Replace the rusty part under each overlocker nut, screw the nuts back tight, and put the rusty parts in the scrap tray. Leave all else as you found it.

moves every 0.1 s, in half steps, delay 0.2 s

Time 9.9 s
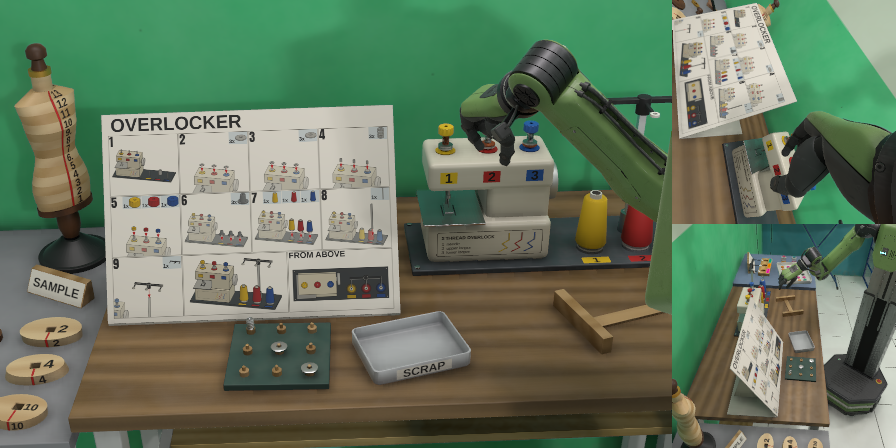C529 R555642560522590537438484577021t515522625i515572625m506543574r490540566e616647504

R526436576522508503500
R526436576524506503500
R528436574524504503500
R528434570524504501500
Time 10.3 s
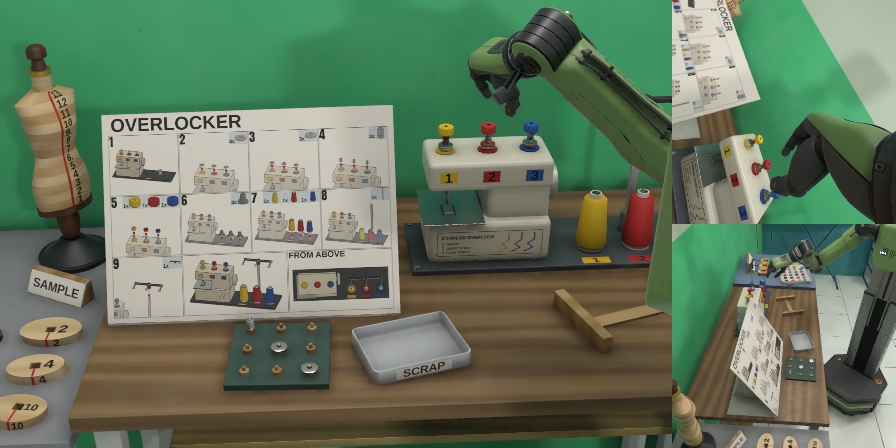C529 R560629576523584549443471577021t514522625i515572625m506543574r490540566e619638513

R526440564524502501500
R523448553522500501500
R518462537516500501500
R511474523510500501500
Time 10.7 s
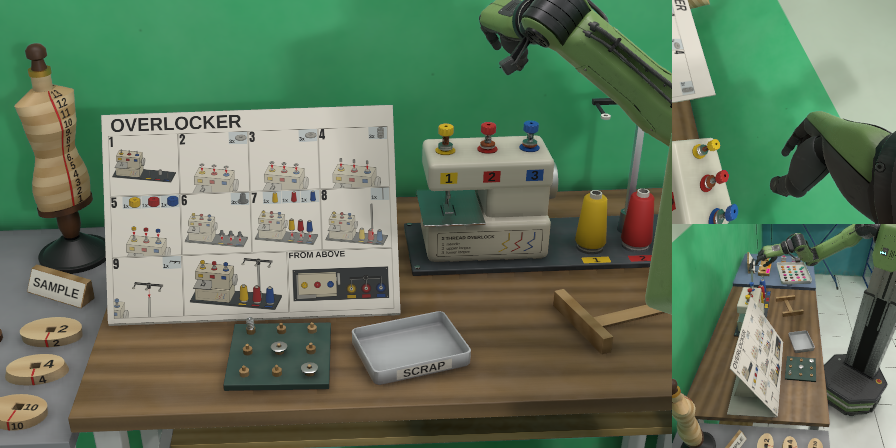C529 R565616591523575561446458572021t514522625i515572625m506543574r490540566e625629520

R505488510
R502496504
R500500500
hold
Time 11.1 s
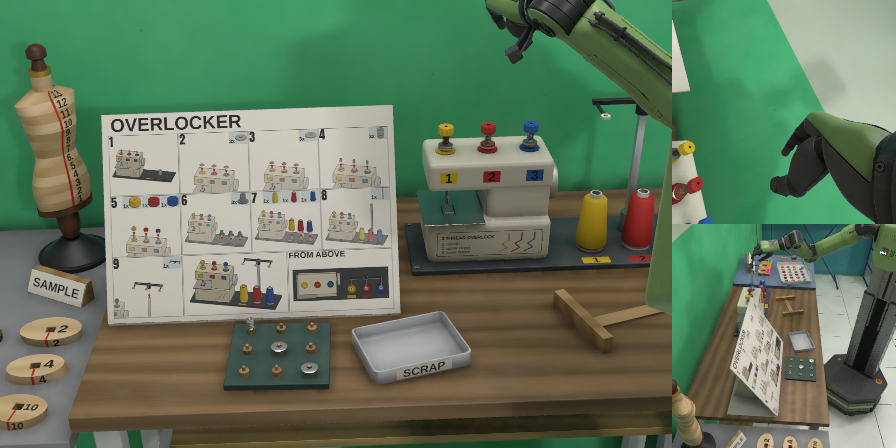C529 R567612595523572566446453570021t514522625i515572625m506543574r490540566e628625522

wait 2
R500504500
R500516500e504516500
R500534500e504532500
R498548500e504544498
R498550500e506544498
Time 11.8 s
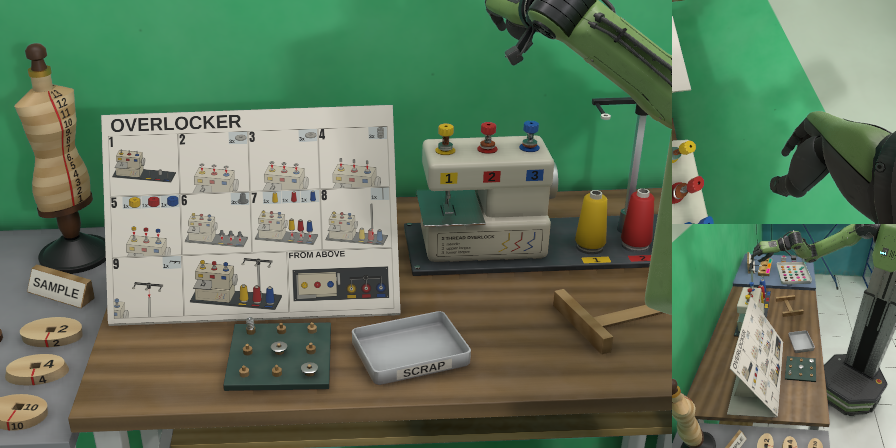C529 R567613595523572566446453570021t514522625i515572625m506543574r490540566e629626522

R498546500502500500500e504544498
R500544498e502544500
R500542498e498546500
R500536500e494544504
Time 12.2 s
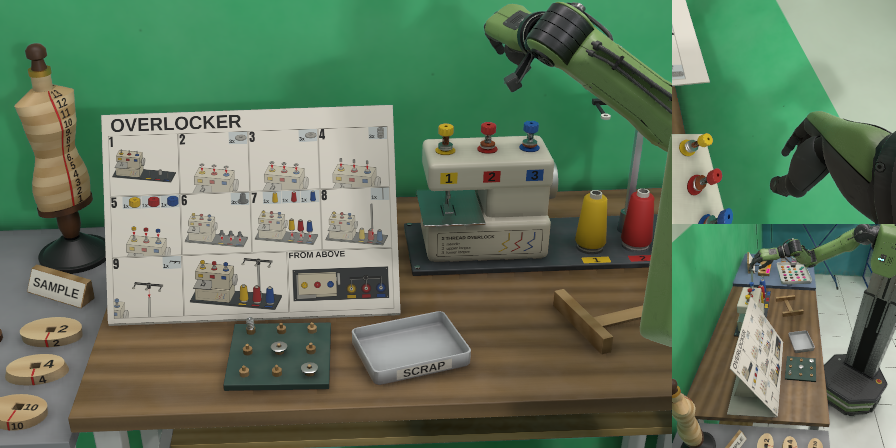C529 R567623596522572566445453569021t514522625i515572625m506543574r490540566e630635522

R498518500
hold
hold
hold
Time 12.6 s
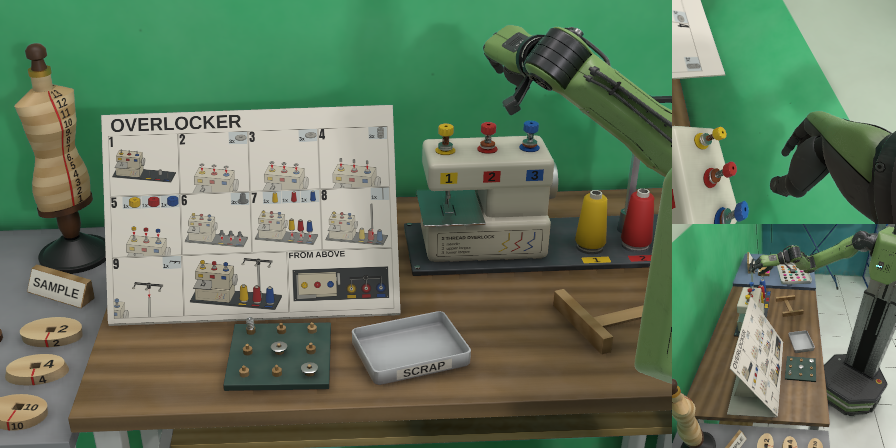C529 R567630596523571566445453569021t514522625i515572625m506543574r490540566e629643522

hold
R502502506498502502500
R501504512496506504500
R503508520491510510500
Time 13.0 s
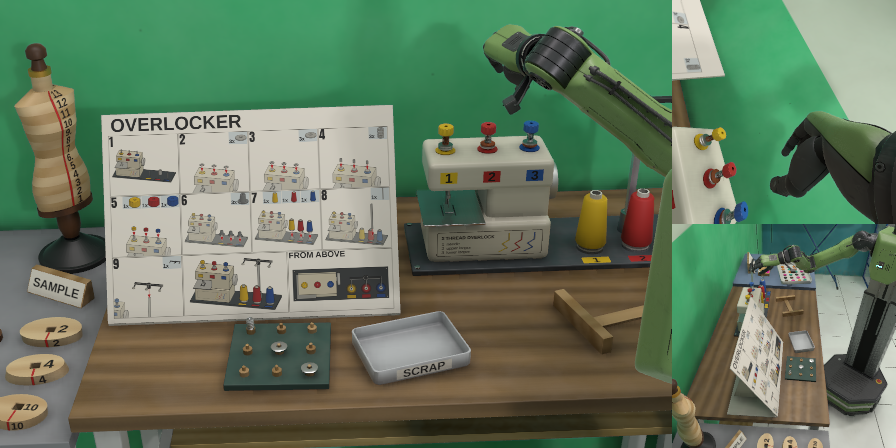C529 R567630595522571566445453569021t514522625i515572625m506543574r490540566e629643522

R500512528487514513500
R498516536481518515500
R496518538477520517500
R490520535477520519500
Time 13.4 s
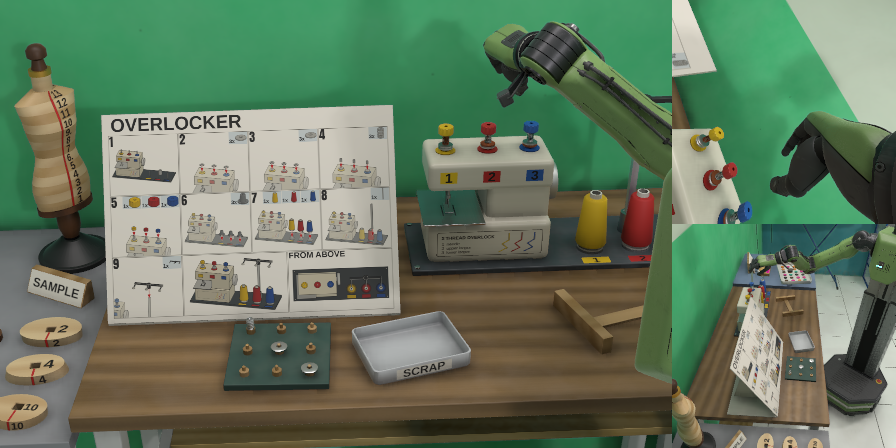C529 R568631599522576561453454575021t514522625i515572625m506543574r490540566e625643523

R486520529477520521500
R481520525475518519500
R475520521475516519500
R465520514473516518500
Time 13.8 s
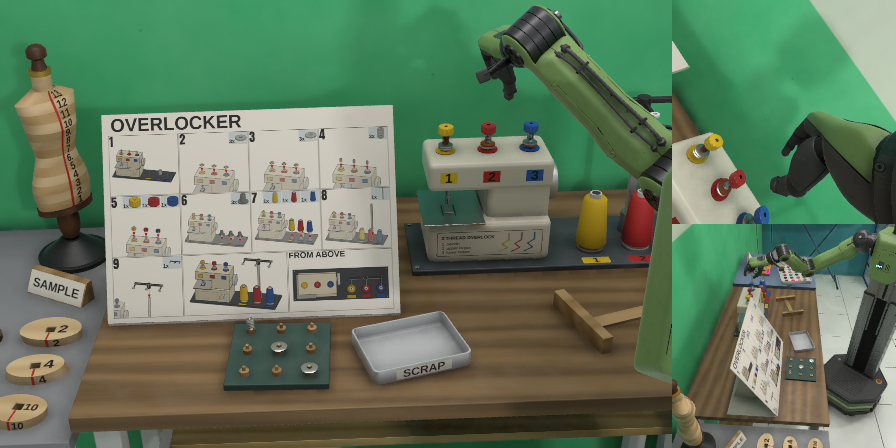C529 R565636606519588544470463588021t514522625i515572625m506543574r490540566e613642525

R459520508473514518500
R452516501471512516500
R448516497471512516500
R446516493473510514500
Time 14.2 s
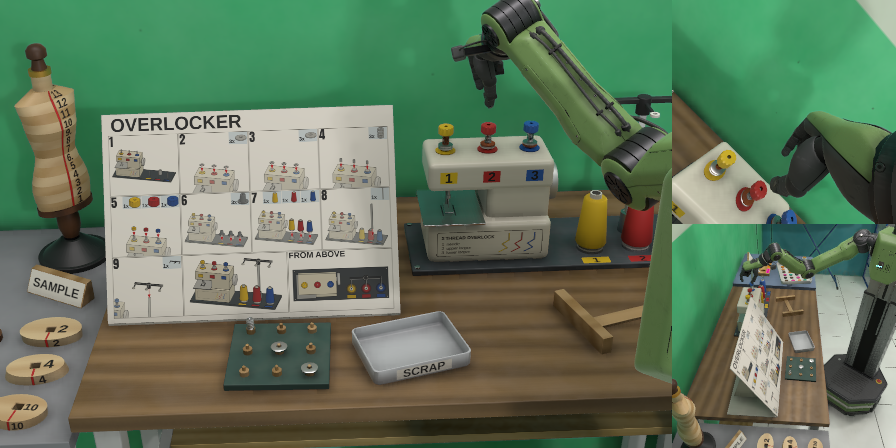C529 R558641608511596524485478596021t514522625i515572625m506543574r490540566e600638527

R451518489477508511500
R463516490484504507500
R478516493492502504500
R490510495496502502500
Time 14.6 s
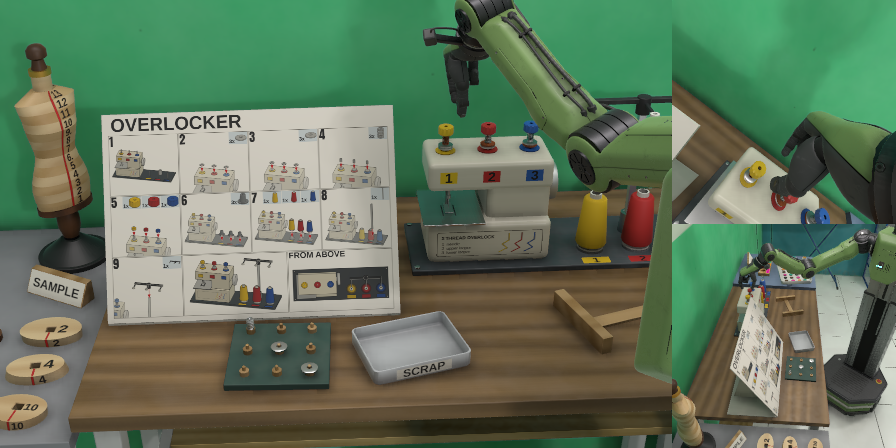C529 R547644606502600504493496600021t514522625i515572625m506543574r490540566e588631527

hold
hold
R500500500
hold
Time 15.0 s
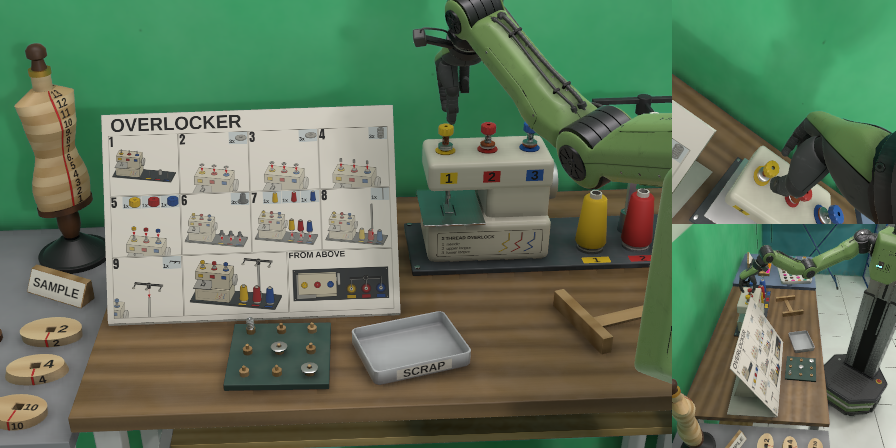C529 R544646605500600499494501600021t514522625i515572625m506543574r490540566e585630527

hold
R498506504t500501500i500498500
R498512508502498500500
R496524506i500499500
R498532502500500500500
R500532500500502500500
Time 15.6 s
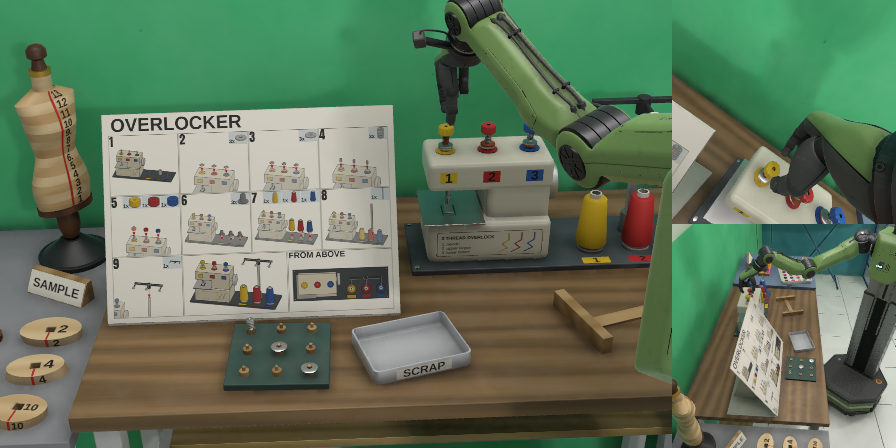C529 R544648606500600500494500600020t515522625i515571626m506543574r490540566e585630527

R500524500
R500516500
R498508500
hold
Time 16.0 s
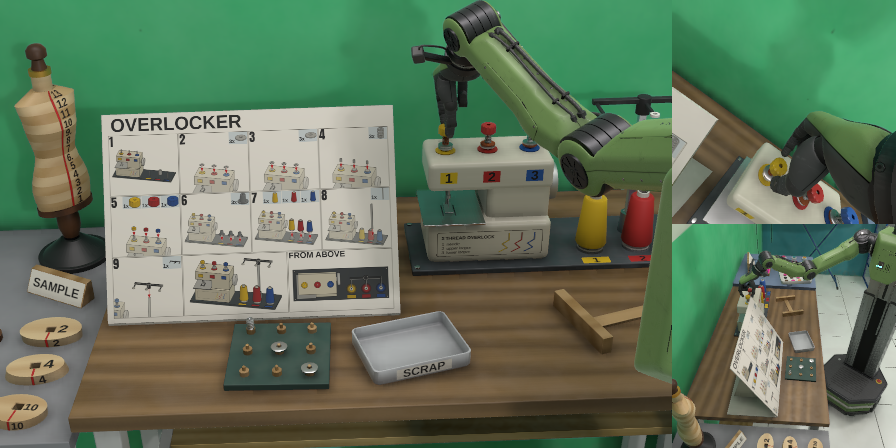C529 R544654606500600500494500600020t515522625i515571626m506543574r490540566e586633526

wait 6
R500500498
hold
hold
hold
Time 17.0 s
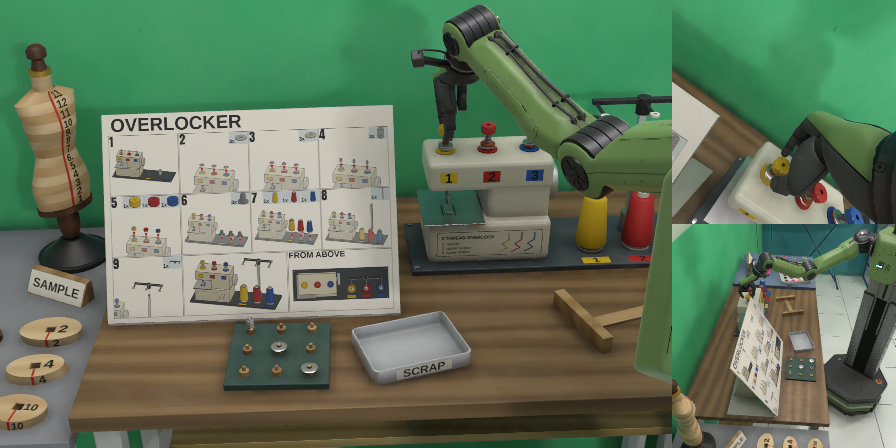C529 R544655606500600500494500600020t515522625i515571626m506543574r490540566e586633526

R517498487500508500500t500504499i500496499
R525498477500514500500t501510498i501491498m500500498r500500498
R493498478500500500500t500505499i500496499m500501500r501500500
R451498489500482500500t501509498i501490498m500500498r500500498
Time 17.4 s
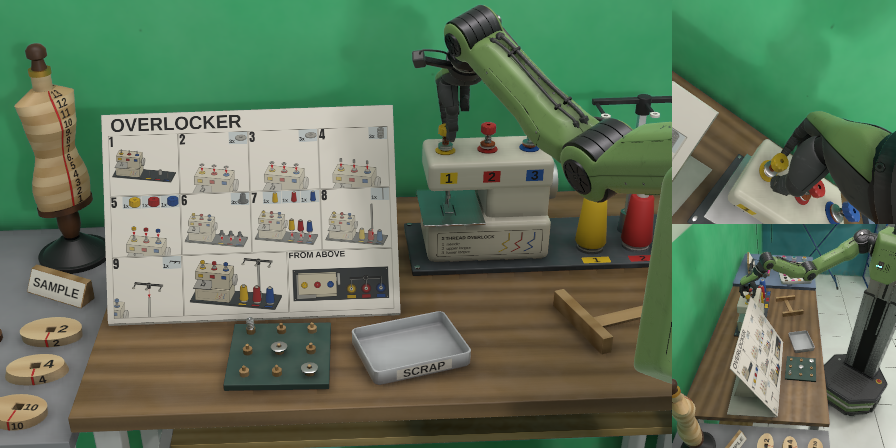C529 R546655605500600500498500600017t515524624i515570625m506543574r490540566e587634526

R441498517500478500500t500495501i501499500m500500501r500500501
R466500538498486500500i501495500m500500501
R522498539500504500500i500501501
R563498520500520500500i500501501
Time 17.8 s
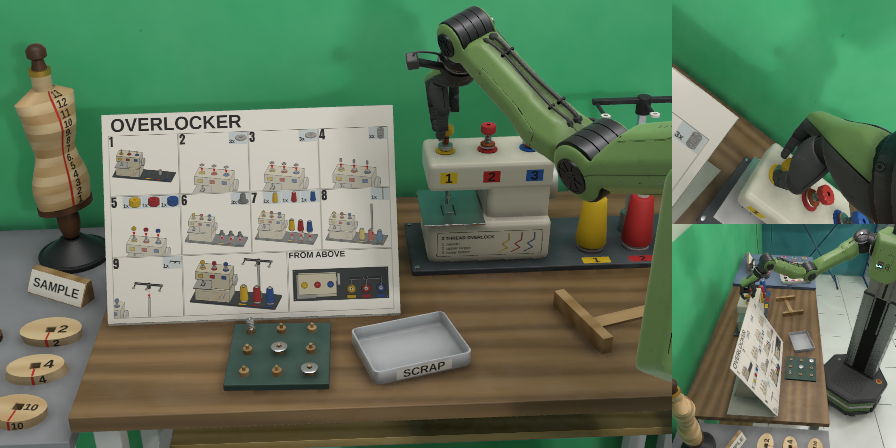C529 R540655606500600500489500599011t515529623i516567625m506543573r490540565e584634525

R561500486500522500500
R526502460502514500500t495506499
R470502458500494500500
R435500478500478500500t499501500
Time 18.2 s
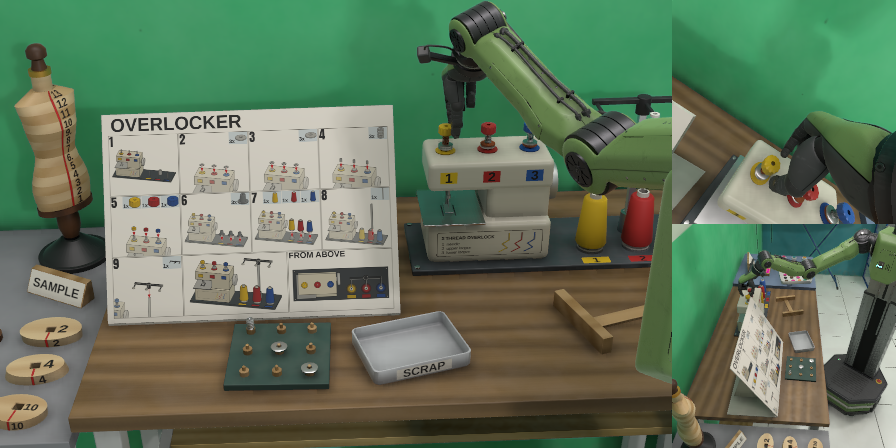C529 R548654607500600500500500600019t516523625i516569626m506544574r490540566e588632527

R443498517500478500500i500498499
R476500541500488500500i500493498
R528498542500506500500i500498499
R561500520500520500500
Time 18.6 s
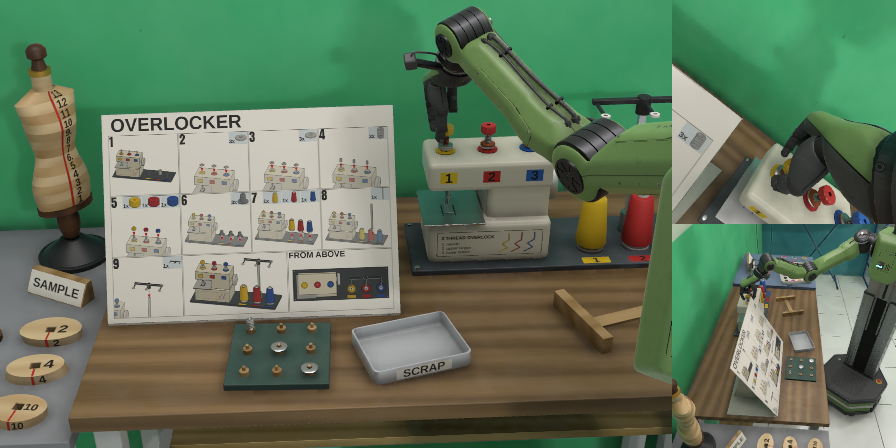C529 R539655605500600500489500599017t515525624i515570626m506544574r490540566e584634525

R557500483500522500500t498501500
R526500460t496507499
R474502458500494500500
R437500478500478500500t500501500
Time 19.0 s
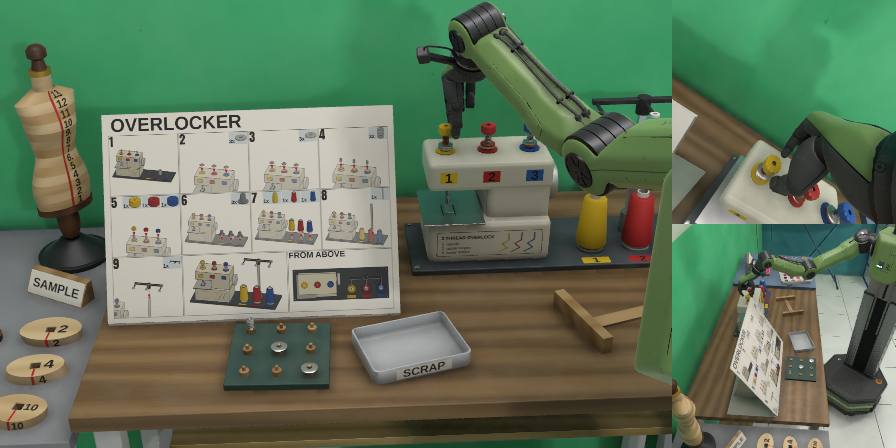C529 R548654607500600500500500600018t515523625i515569625m506544574r490540566e588632527

R443498517500478500500
R472502540i501493500
R526498542500506500500
R563498520500520500500
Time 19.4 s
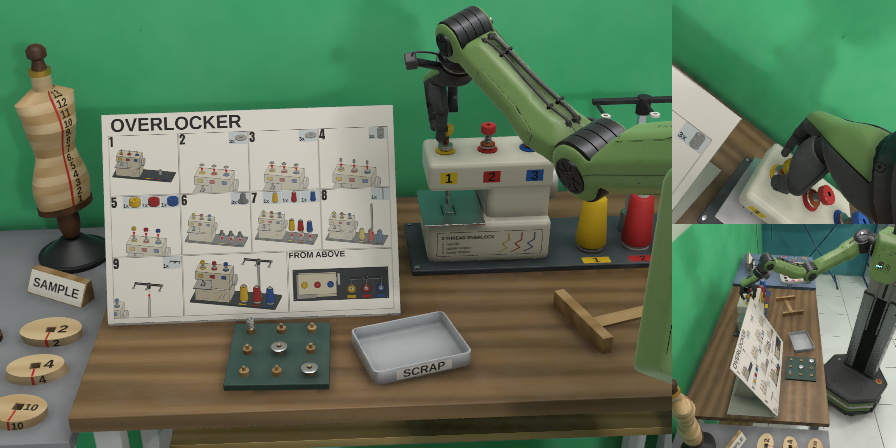C529 R539655605500600500489500599017t515525625i515570625m506544574r490540566e584634525

R557500483500522500500i499500500
R526500460t495507499
R472502458500494500500
R437500478500480500500t500501500
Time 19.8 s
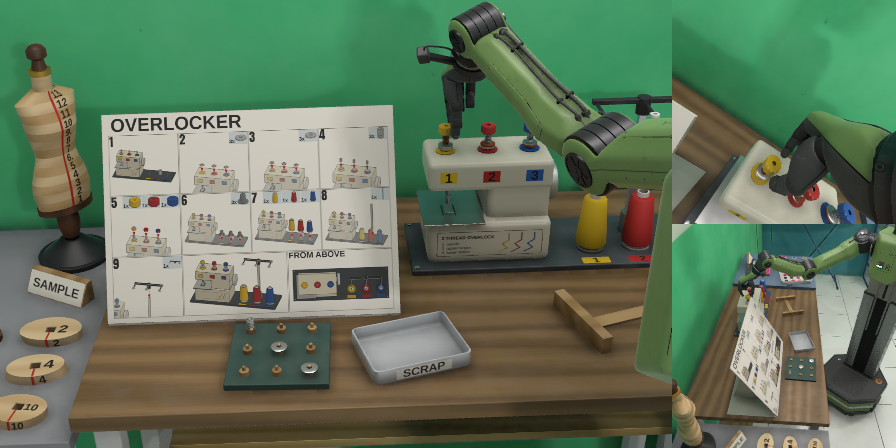C529 R548654607500600500500500600018t515523625i515569626m506544574r490540566e588632527

R445500517500478500500
R474500541i502493499
R526498542500504500500
R561498520500520500500i500499500
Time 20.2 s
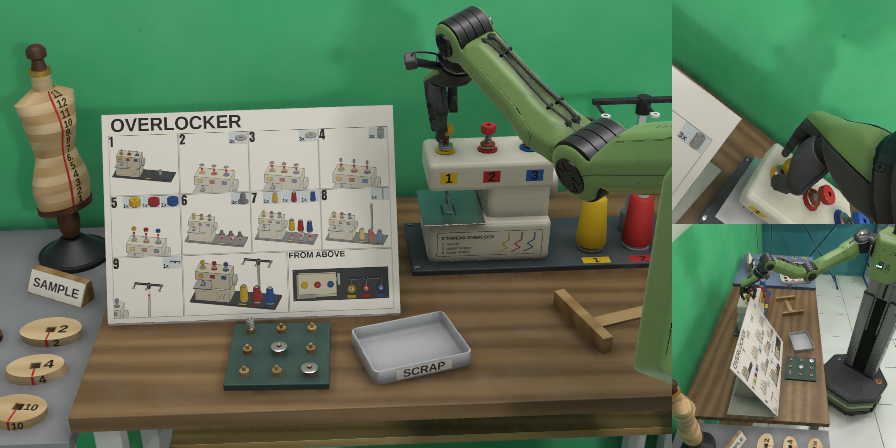C529 R539655605500600500489500599017t515525625i514571626m506544574r490540566e584634525

R557500483500522500500t498501499
R526502460502514500500t494506499
R474502458500494500500t498503499
R439500478500478500500
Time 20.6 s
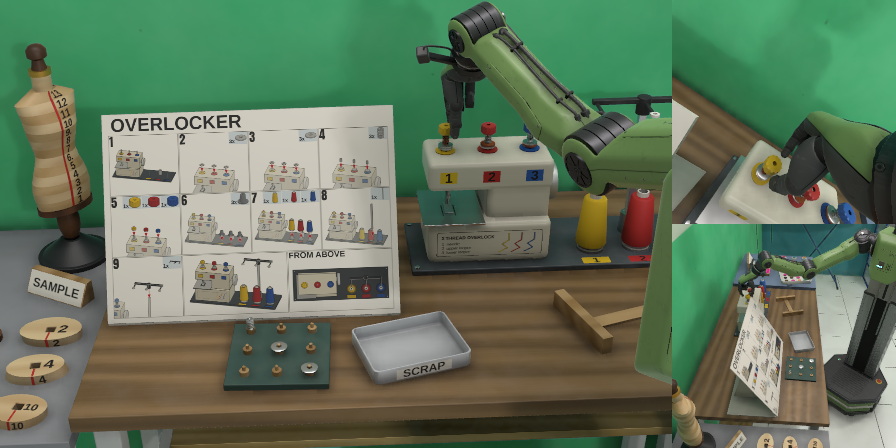C529 R548654607500600500500500600018t516523625i515570626m506544574r490540566e587632527

R443498517500478500500t501500500
R474500541i502493499
R526498542500506500500i501497499
R563500520500520500500i500499500
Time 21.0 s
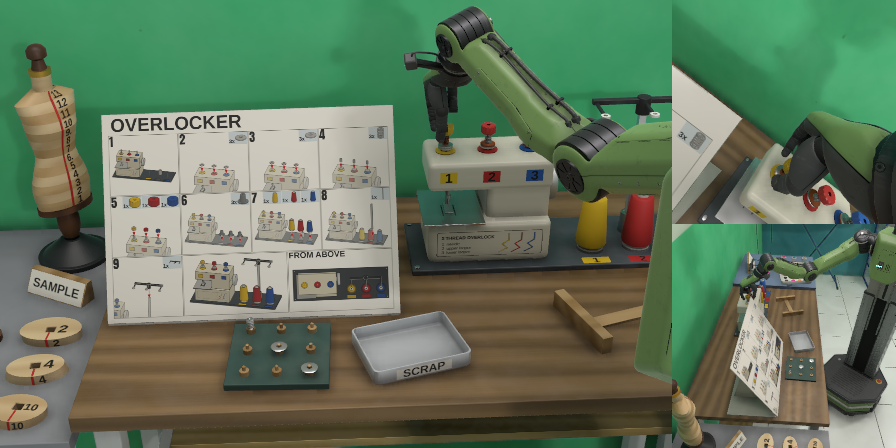C529 R539655605500600500489500599017t515525624i515570626m506544574r490540566e584634525

R555500483500522500500
R526500460t494506499
R474502458500494500500
R439500478500478500500t500501500
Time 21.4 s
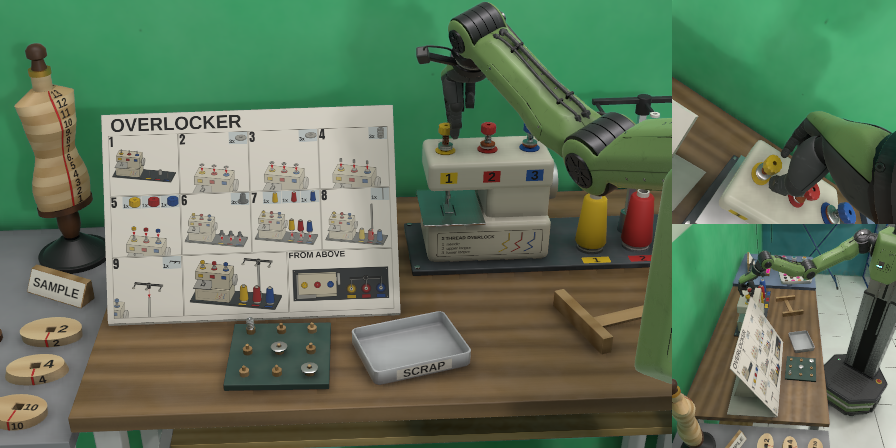C529 R548654607500600500500500600018t516523625i515569626m506544574r490540566e588632527

R443498517500478500500
R472502540i501493499
R526498542500506500500
R563498526500518500500
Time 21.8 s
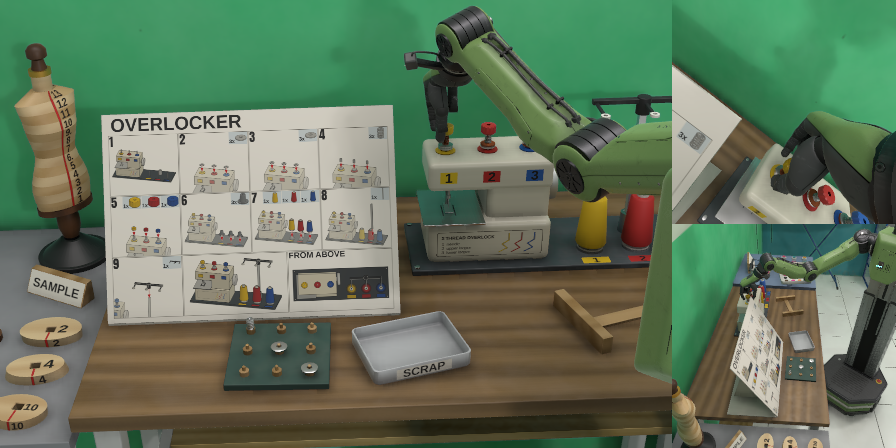C529 R539655605500600500489500599017t515525624i515570626m506544574r490540566e584634525

R555500511500516500500
R530500508502508500500t494507499
Rt497507499
Rt498505499
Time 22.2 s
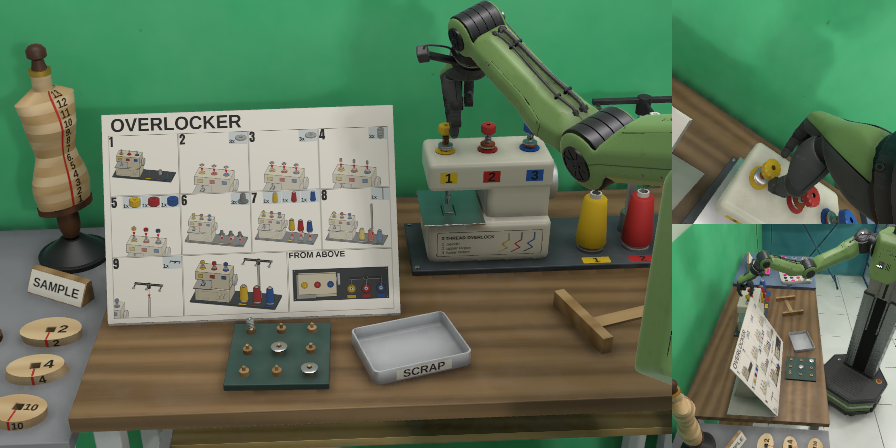C529 R548654610500600500498500600021t516520625i515569626m506544574r490540566e587631527

Rt499504499
Rt501503499
R503500484498502500500
R500502458498506500500t502501500
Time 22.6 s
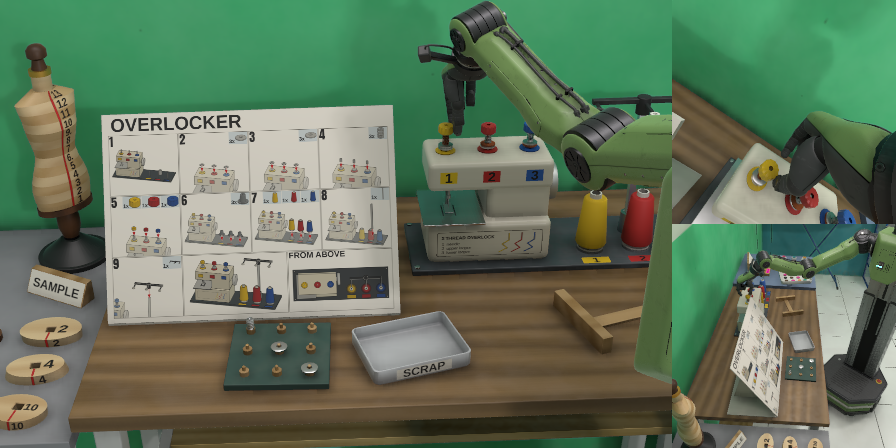C529 R548654610500600501498499600016t513526624i515569626m506544574r490540566e587631527

R481502451500500500500t502499501
R448500465500484500500t501498501
R440498498500478500500t501498501
R454500533500482500500t500498500
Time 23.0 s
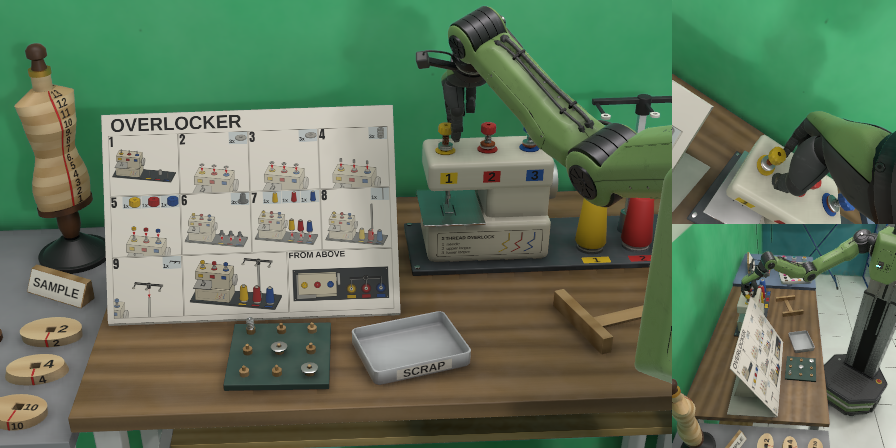C529 R546655603500600500498500600017t515526624i514572626m506544574r490540566e589636525

R499498546500496500500t500499500i501495499
R548498533500514500500i500499500
R564498502500522500500
R548500469500520500500
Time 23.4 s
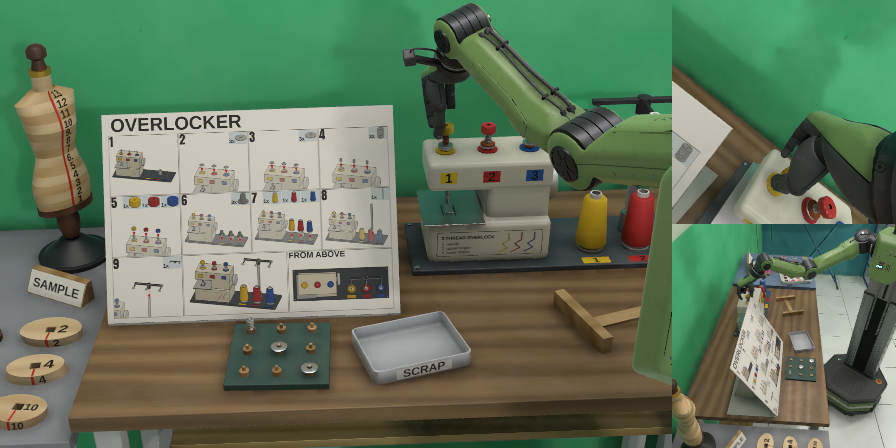C529 R540655609500600500490500600018t516524625i515569625m506544574r490540566e583630526

R501500458500504500500t497506499
R450502467500484500500t499502500
R436500496500476500500
R454500531500482500500t500499500
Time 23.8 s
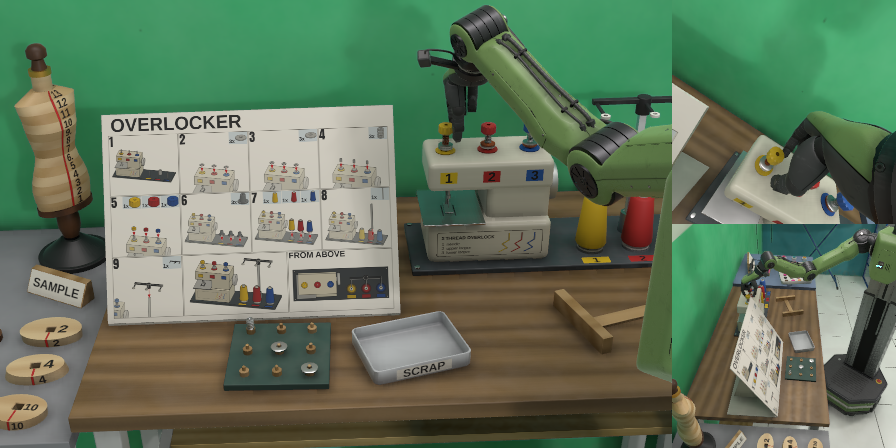C529 R546655603500600500499500600018t515525624i515571626m506544574r490540566e589636525

R501498544500496500500i501495499
R548498533500514500500i500499500
R562500502500522500500
R546500469500520500500t496504499
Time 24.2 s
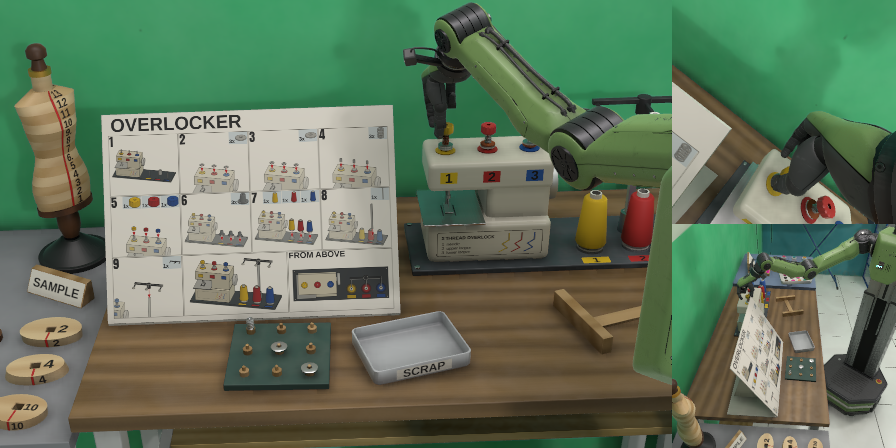C529 R541655609500600500490500600018t516523625i515569625m506544574r490540566e583630526

R499500456500504500500t498506499
R452502465500484500500t500502500
R438500496500476500500
R454502531500482500500
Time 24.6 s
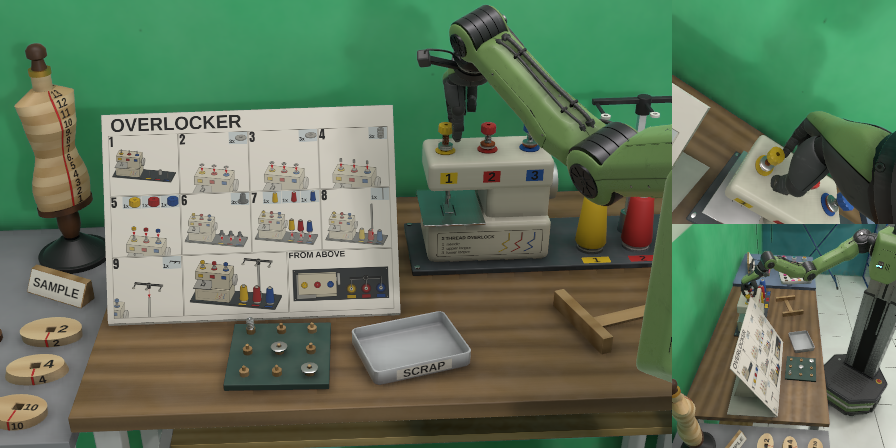C529 R546654603500600500499500600018t515524624i515572626m506544574r490540566e589636525

R499498544500496500500i501495499
R548498533500514500500
R562500502500522500500i500499500
R546500469500520500500
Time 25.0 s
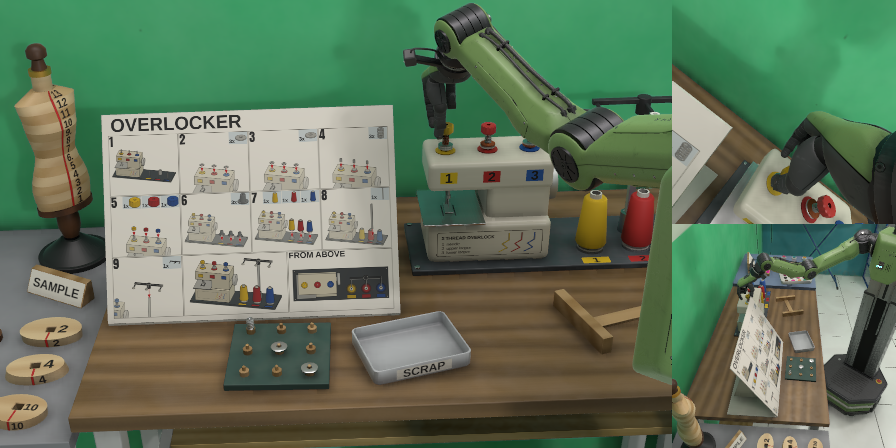C529 R541655609500600500490500600018t516524625i515569626m506544574r490540566e583630526

R499500458500504500500t497506499
R452500467500484500500t499501500
R436500496500476500500
R454502531500482500500i501494499
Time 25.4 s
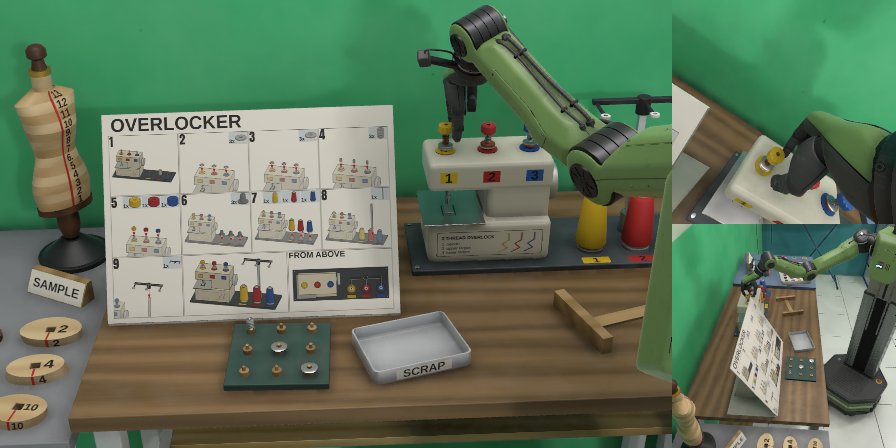C529 R546655603500600500499500600018t515525624i515571626m506544574r490540566e589636525

R499500544500496500500
R548498533500514500500
R562500502500522500500
R546500469500520500500t496504499
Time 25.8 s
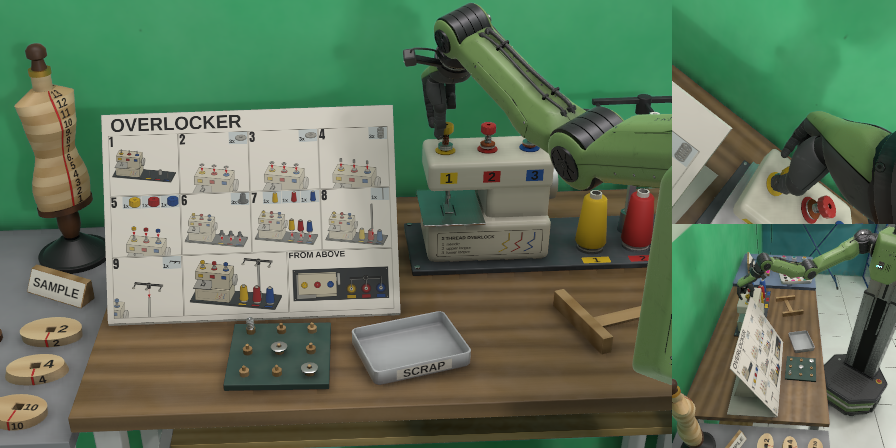C529 R541655609500600500490500600018t516523625i515569625m506544574r490540566e583630526

R499500456500504500500t498506499
R452500465500484500500t500502499
R438500496500476500500
R454500531500482500500
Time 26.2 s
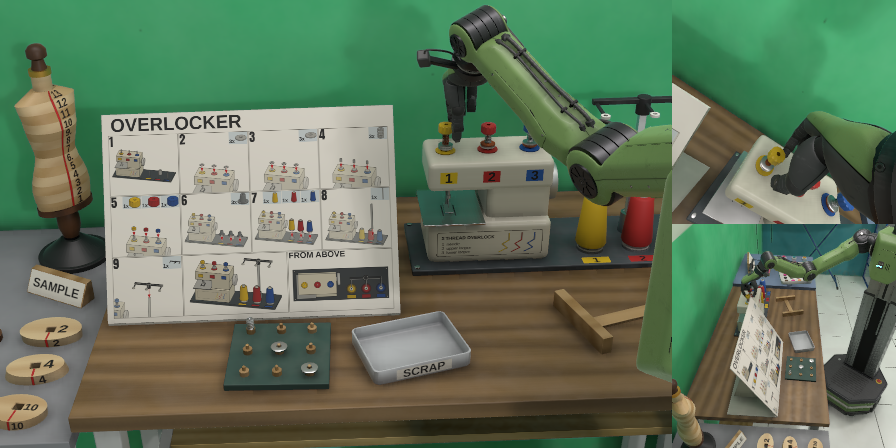C529 R546655603500600500499500600018t515525625i514571626m506544574r490540566e589636525

R499498544500496500500t500499500i501495499
R548498533500514500500i500499500
R562500502500522500500
R546500469500520500500
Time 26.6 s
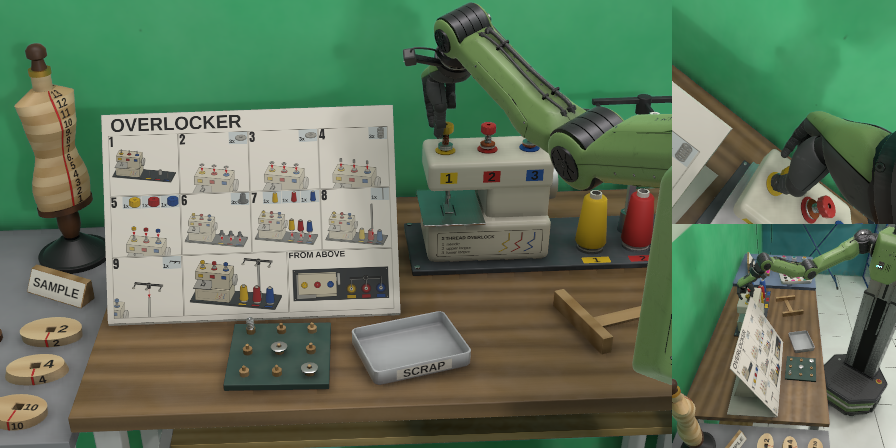C529 R541654609500600500490500600018t516524624i515569625m506544574r490540566e583630526

R499500456500504500500t497506500
R452502467500484500500t499502500
R436500496500476500500t500501500
R454502531500482500500
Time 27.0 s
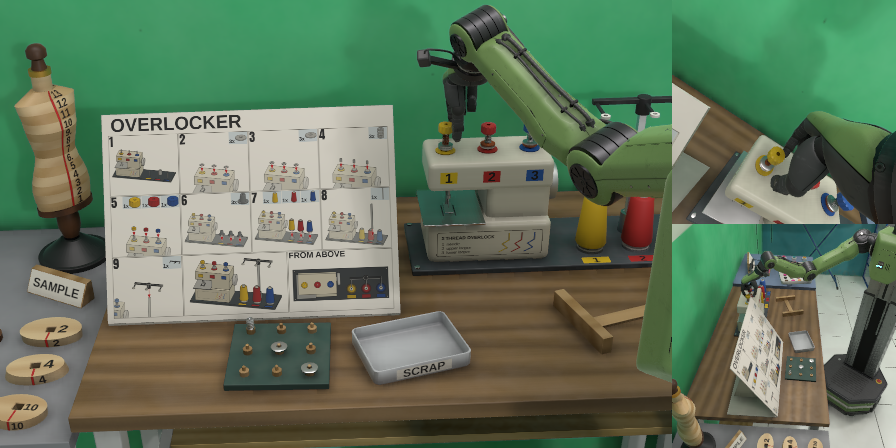C529 R546654603500600500499500600018t515524624i514572626m506544574r490540566e589636525

R501498544500496500500i501496499
R550498533500514500500i500499500
R561500516500520500500
R542500508
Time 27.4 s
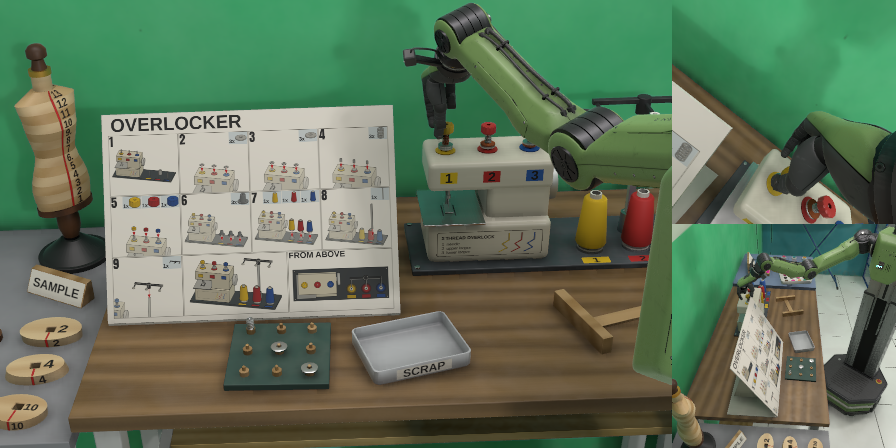C529 R541655609500600500490500600018t516523625i515569625m506544574r490540566e583630526

Rt499507499
hold
R498500498
hold
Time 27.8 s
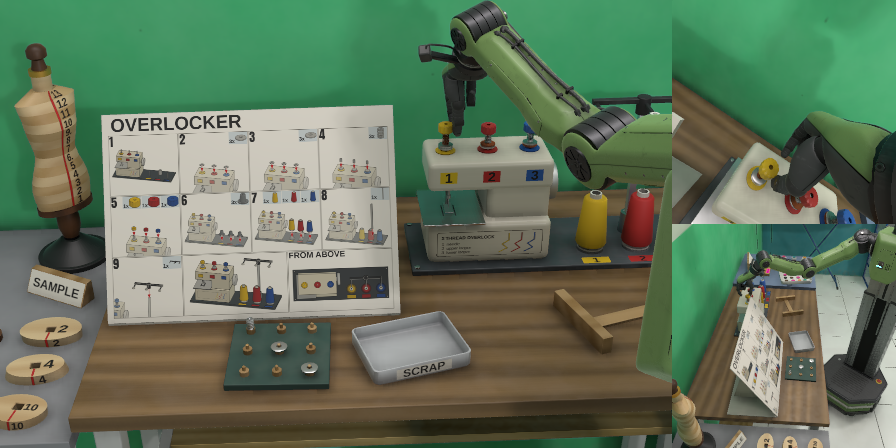C529 R548655610500600500498500600017t514524624i515570626m506544574r490540566e587631527

Rt502502500
Rt502501500
R498500500t502501500
Rt502500500
